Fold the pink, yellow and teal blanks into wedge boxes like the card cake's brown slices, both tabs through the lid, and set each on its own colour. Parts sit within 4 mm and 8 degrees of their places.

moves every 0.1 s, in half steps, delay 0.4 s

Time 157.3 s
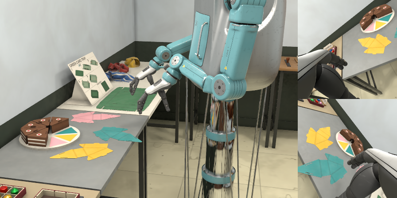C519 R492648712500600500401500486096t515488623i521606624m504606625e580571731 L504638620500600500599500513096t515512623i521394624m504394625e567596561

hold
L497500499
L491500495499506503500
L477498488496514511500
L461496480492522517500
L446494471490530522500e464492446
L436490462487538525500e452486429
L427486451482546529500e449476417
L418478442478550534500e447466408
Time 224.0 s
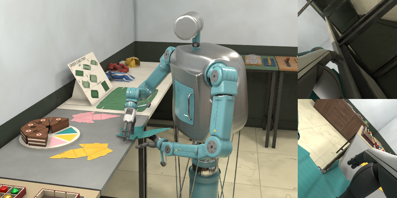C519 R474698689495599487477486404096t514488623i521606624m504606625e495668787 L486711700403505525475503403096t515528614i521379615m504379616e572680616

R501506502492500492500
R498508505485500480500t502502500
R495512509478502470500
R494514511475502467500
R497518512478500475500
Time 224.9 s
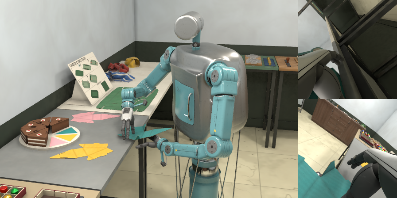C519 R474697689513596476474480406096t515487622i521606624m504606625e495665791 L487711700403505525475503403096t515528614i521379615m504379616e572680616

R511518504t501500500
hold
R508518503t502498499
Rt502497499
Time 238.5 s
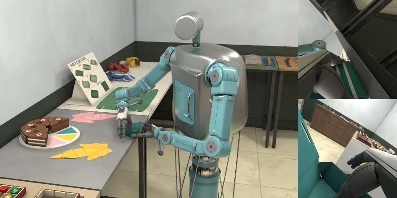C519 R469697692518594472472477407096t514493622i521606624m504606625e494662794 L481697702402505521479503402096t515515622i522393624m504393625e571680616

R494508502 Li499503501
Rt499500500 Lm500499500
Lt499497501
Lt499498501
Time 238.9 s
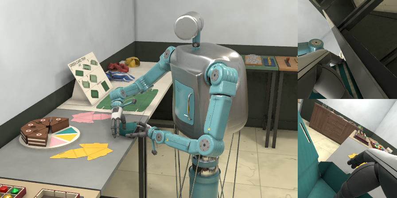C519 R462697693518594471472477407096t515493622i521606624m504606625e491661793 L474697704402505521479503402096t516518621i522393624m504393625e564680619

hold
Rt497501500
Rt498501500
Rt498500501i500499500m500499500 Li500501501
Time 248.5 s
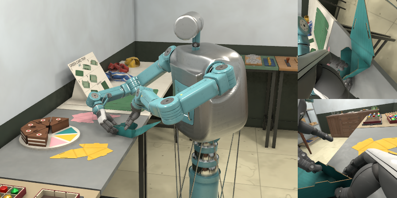C519 R456696702573567487479504402019t516520624i521556625m504553626e479658776 L472683687444582486495480402094t515509624i521401626m505400625e520633603

L552562475513504540500t500489500i500512500m500512500
L543574492514504542500t500489500i500512500m500511500
L536580502512504543500t500490500i500505500m500505500
L531572521510508537500t500496500i500505500m500503500
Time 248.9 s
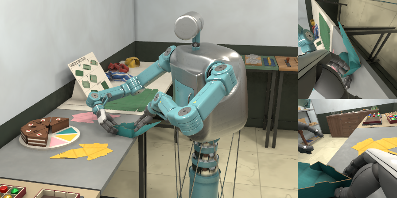C519 R456696702573567487478505402019t516520624i521555625m504553626e479658776 L484681676431572491497484401071t515497624i521410625m505412625e540639587

L528558540508510529500t500497500
L518536557506510519500t501500500i500501500
L512518569504512509500t501494499i500504499m500503499
L506504574504514505500t500499500i501500500m499500500
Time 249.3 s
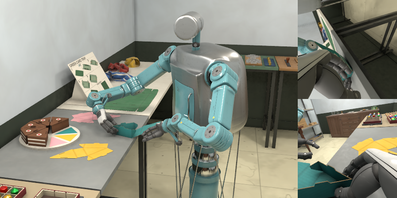C519 R456696702573567487479505402019t516520624i521555625m503553626e479658776 L494695672411546500497494400040t515482624i521427625m505427625e568656585

L506502574503512503500t500495500i500503500m500502500
L506502574503512503500t500501501i500499501m500499501
L505502572503512503500
L502498549510506493500m500499500
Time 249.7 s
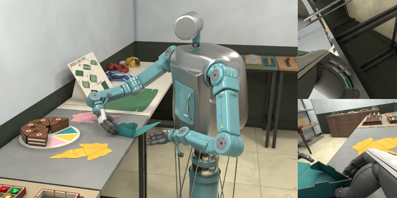C519 R456696702573567487479505402019t515520624i521555625m503553626e479658776 L499703683406532509490498401036t515479624i521429625m505428625e578669596

L498490520521498482500i500499500
L495486504528492475500
L496482500532488469500
L496480500535486465500
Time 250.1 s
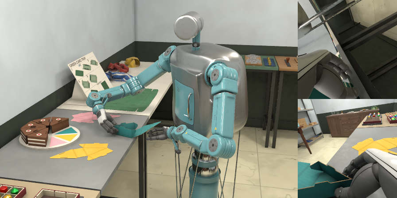C519 R456696702573567487479505402019t515520624i521555625m503553626e479658776 L500704697406530517482500402032t515477625i521430625m504429625e572674604

L494480501536486467500
L494482501536488467500
L494482501536488467500
L494482501534488468500
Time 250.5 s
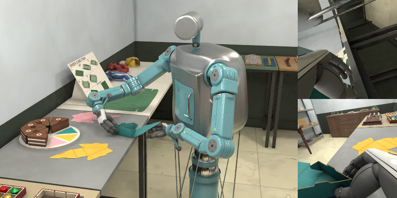C519 R456696702573567487479505402019t515520624i521555625m503553626e479658776 L499701702411541521487521403034t515478625i521429626m504428625e572676606

L494482501534486468500
L493484499536486467500
L493484499536486467500
L493484499534488468500
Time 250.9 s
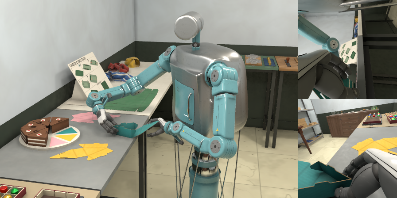C519 R456696702573567487479505402019t516520624i521555625m503553626e479658776 L498698702421556526505548412034t515478625i521429626m504428625e575677608

L491484500534488468500
L483482501532486469500
L472482501530486468500m499501500
Rt498510498 L461486501517492475500t500500499e461502506
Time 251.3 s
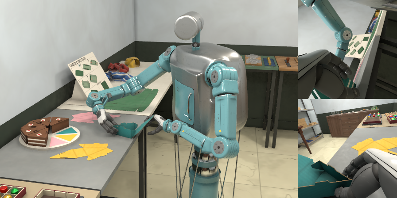C519 R456696702573567487478505402019t516520624i521555625m503553626e479658776 L498695703432565534524563426035t515478625i521429626m504428625e579678611

L453488503503496486500e442496497
L449490503497498493500e436492499
L450492504495500493500e438490503
L453492503493500494500
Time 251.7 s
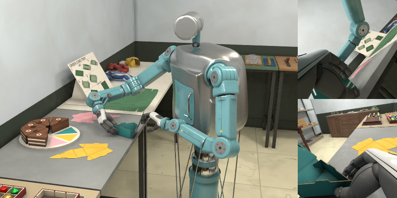C519 R455696702573567487478505402018t516521624i521555625m503552626e479658776 L495691703445570546549571449034t515478625i521429626m504428625e579680614

L454496500493500494500m499494502
L461500500m499490504
L473502503m499491504
Rt502510499i500498499m501493497 L486502502m500495502
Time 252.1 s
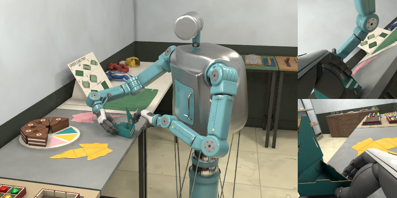C519 R455696702573567487478505403018t515521624i521555624m503553626e479658776 L485689704451574546555567450032t515478624i521429626m504434623e567679614

L490500502
L494500501
Lm501500500
Lt498498501m501501500
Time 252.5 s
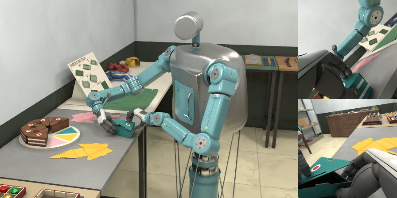C519 R455696702573567487479505402018t513521624i521554624m503553626e479658776 L478688704453577543557564448035t516478624i521429626m503427626e558677614

Rt503511498 Lt497497500m500502499
Lt498498500i500502500m500503499
L499502494498506501500t498494499i500505499m500505498
L501502487498512501500i500504499
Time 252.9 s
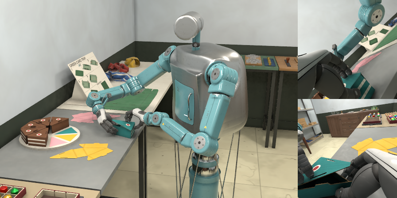C519 R455696702573567487478505402018t513520624i521554624m504553626e479658776 L476688704453577544557564448038t517480624i521429626m504425627e557676614

L503502481501516502500t498497499m500502499
L505502481501518502500t498499500i500499500
L503502486500512500500t498501500
Lt499501500m500501500
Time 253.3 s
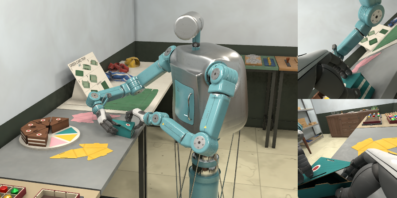C519 R455696702573567487478504402018t514520624i521554624m504553626e479658776 L477688704453577544557564448036t517479625i521430626m504427626e557676613

L499500498
hold
Rt500509498m500495497 Lt499501500
Rt500504500i500499500m500498499 L502502499
